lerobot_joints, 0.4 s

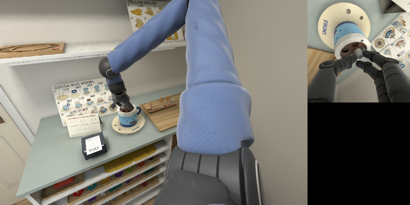R joints -25 129 8 127 -63 -20 143, 645 -619 190, 36 -47 -81, 93 12 34, 3, tips 0 -15 176, 15 18 178, -15 2 175. Torso joints 727. Base. Head -60 32. Camera 100 -85 665, 43 -73 -53, -86 -51 0
{"j1.pos": -25.2, "j2.pos": 128.8, "j3.pos": 8.4, "j4.pos": 126.8, "j5.pos": -62.5, "j6.pos": -19.8, "j7.pos": 142.7, "grip.pos": 2, "thumb_x.pos": 0.0, "thumb_y.pos": -15.4, "thumb_z.pos": 176.1, "index_x.pos": 15.2, "index_y.pos": 18.4, "index_z.pos": 178.2, "middle_x.pos": -15.2, "middle_y.pos": 2.4, "middle_z.pos": 174.6, "t1.pos": 727.0, "forward.pos": 0.0, "left.pos": 0.0, "turn_left.pos": 0.0, "pan.pos": -59.6, "tilt.pos": 31.7}

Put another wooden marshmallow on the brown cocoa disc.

{"j1.pos": -27.6, "j2.pos": 129.4, "j3.pos": 8.8, "j4.pos": 126.3, "j5.pos": -62.2, "j6.pos": -20.4, "j7.pos": 143.1, "grip.pos": 0, "thumb_x.pos": 0.0, "thumb_y.pos": -7.8, "thumb_z.pos": 173.3, "index_x.pos": 15.2, "index_y.pos": 4.9, "index_z.pos": 173.3, "middle_x.pos": -15.2, "middle_y.pos": 2.9, "middle_z.pos": 174.5, "t1.pos": 727.0, "forward.pos": 0.0, "left.pos": -0.1, "turn_left.pos": 0.0, "pan.pos": -59.6, "tilt.pos": 31.7}
